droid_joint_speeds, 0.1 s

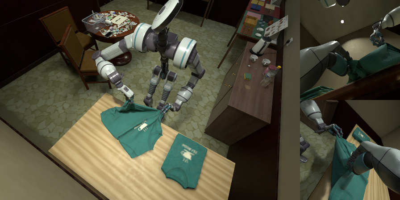R joints 52 53 -44 134 76 -73 -27, 458 -94 986, 11 -1 -99, 1 100 -1, 0, tips 15 58 150, 30 71 156, 5 76 157. L joints -25 14 -3 106 2 65 7, 334 201 838, 96 -27 -1, -1 1 -100, 0, tips 15 -53 150, 33 -66 154, 5 -70 155. Torso joints 517. Base. Camera 985 370 2012, -51 -24 -83, -49 87 5

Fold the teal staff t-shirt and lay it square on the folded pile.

[0.00, 0.00, 0.00, 0.00, 0.00, 0.00, 0.00, 1.00, 0.000, 0.000, 0.000, 0.000, 0.000, 0.000, 0.000, 0.000, 0.000, -0.06, 0.01, 0.01, 0.03, 0.01, 0.03, 0.00, 1.00, -0.004, -0.013, -0.005, 0.000, 0.000, 0.000, 0.000, 0.000, 0.000, 0.000, 0.000, 0.000, 0.00]
